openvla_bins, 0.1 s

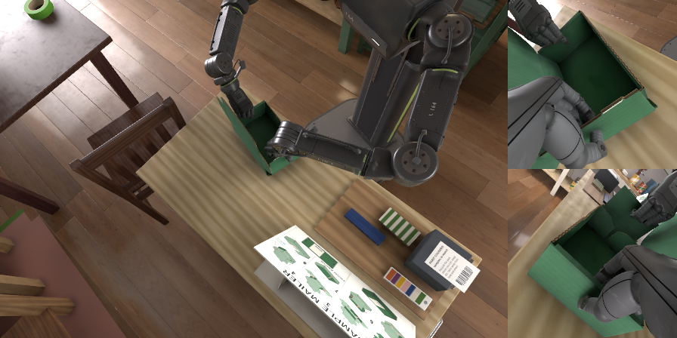R -18 -186 1201, 16 46 87, 56 68 -47, 0, tips 14 30 104, 14 46 103, 5 38 50, -8 36 47, -18 35 43. L 97 -37 1068, 30 58 76, 55 55 -63, 0, tips 14 -26 91, 17 -37 89, 6 -37 55, -8 -35 53, -18 -34 45. Base. Camera 1071, -11 -38 -92

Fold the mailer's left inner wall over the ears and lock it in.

128 128 128 128 128 128 1 128 128 128 128 128 128 128 128 128 128 128 128 128 128 128 127 126 129 127 129 128 0 128 128 128 128 128 128 128 128 128 128 127 128 128 128 127 128 128 128
